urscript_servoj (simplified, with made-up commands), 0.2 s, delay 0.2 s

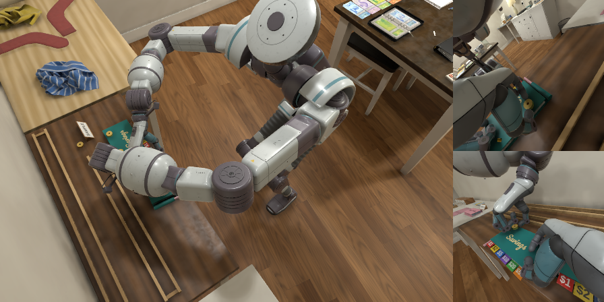R joints 78 63 -47 124 78 -47 46, 645 -118 22, -18 62 -77, 96 29 1, 6, tips 27 40 132, 26 77 134, 9 54 91. L joints 133 13 -105 76 120 -111 -146, 720 -6 30, 0 1 -100, 87 -49 0, 17, tips 24 -32 134, 26 -82 135, 9 -55 80. Torso joints 275. Camera 874 633 1218, -34 -43 -83, -80 60 1
right: servoj([1.3623, 1.0951, -0.8243, 2.1562, 1.3675, -0.8125, 0.8014])
right: rq_move(243)
right: set_thumb([0.027, 0.040, 0.132])
right: set_index([0.026, 0.077, 0.134])
right: set_middle([0.009, 0.054, 0.091])
left: servoj([2.3241, 0.2203, -1.8268, 1.3224, 2.0888, -1.9295, -2.5492])
left: rq_move(219)
left: set_thumb([0.024, -0.032, 0.134])
left: set_index([0.026, -0.082, 0.135])
left: set_middle([0.009, -0.055, 0.080])
set_torso([0.275])

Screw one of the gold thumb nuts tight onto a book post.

right: servoj([1.3575, 1.0930, -0.8285, 2.1529, 1.3650, -0.8100, 0.7955])
right: rq_move(239)
right: set_thumb([0.024, 0.039, 0.133])
right: set_index([0.026, 0.078, 0.135])
left: servoj([2.3299, 0.3664, -1.8410, 1.3446, 2.3680, -1.5428, -1.8521])
left: rq_move(217)
left: set_thumb([0.024, -0.031, 0.133])
left: set_index([0.026, -0.086, 0.135])
left: set_middle([0.009, -0.054, 0.091])
